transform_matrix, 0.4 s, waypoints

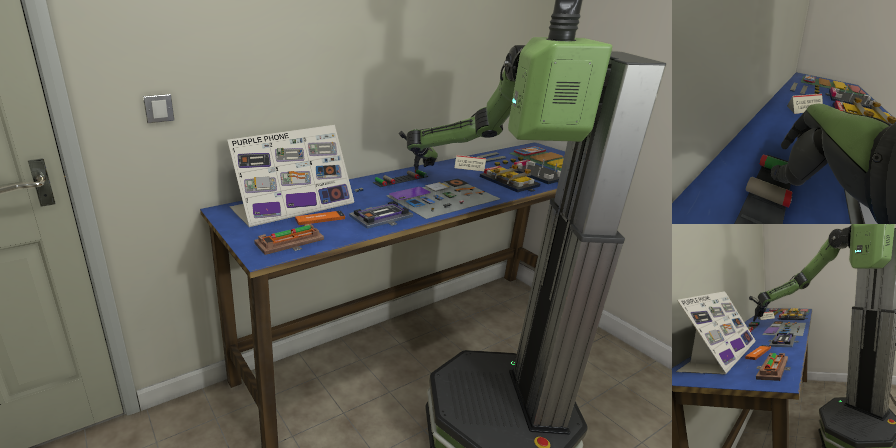R 289 -682 48, 15 -43 -89, -82 -56 14, 18, tips 15 24 124, 15 70 126, 7 43 74, -10 40 66. Base. Camera 506 1311 722, 7 -90 -44, -100 -8 1
matrix: 0.559 -0.815 0.149 0.289 -0.705 -0.563 -0.432 -0.682 0.436 0.137 -0.889 0.048; gripper: 0.018; thumb: 0.015 0.024 0.124; index: 0.015 0.070 0.126; middle: 0.007 0.043 0.074; ring: -0.010 0.040 0.066
base: 0.000 0.000 0.000

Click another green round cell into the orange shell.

matrix: 0.553 -0.817 0.162 0.289 -0.709 -0.564 -0.424 -0.684 0.438 0.120 -0.891 0.040; thumb: 0.015 0.023 0.124; middle: 0.007 0.043 0.073
